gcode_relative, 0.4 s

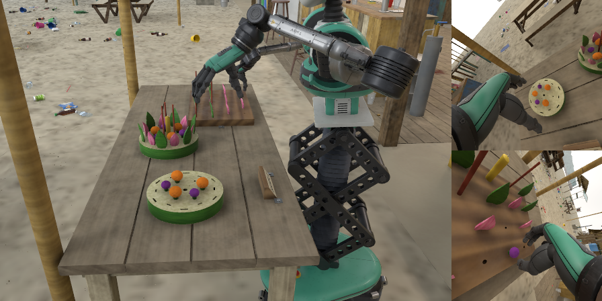R 398 -394 53, -16 -29 -94, 85 -53 2, 39, tips 15 20 124, 24 74 125, 6 74 125, -10 40 66, -21 39 60. L 349 400 281, -1 0 -100, -94 -34 0, 96, tips 15 12 123, 21 -106 124, 4 -106 125, -13 -107 122, -28 -104 102. Base. Camera 163 1364 612, 15 -88 -45, -99 -17 0

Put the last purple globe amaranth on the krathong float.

T1 G91 G1 X-2.5 Y7.2 Z-8.2 A-0.1 B0.5 C0.0 S39.6
